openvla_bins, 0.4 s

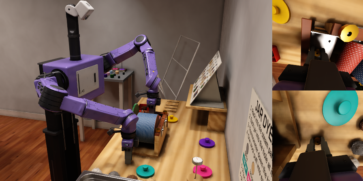R -36 327 1155, 0 95 32, -10 32 -94, 24. L 94 152 1435, 0 95 32, -27 31 -91, 22. Base. Camera 695, 0 -95 -32

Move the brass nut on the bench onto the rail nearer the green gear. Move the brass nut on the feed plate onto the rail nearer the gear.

128 95 119 132 128 126 0 127 111 121 125 128 128 0 128 128 128
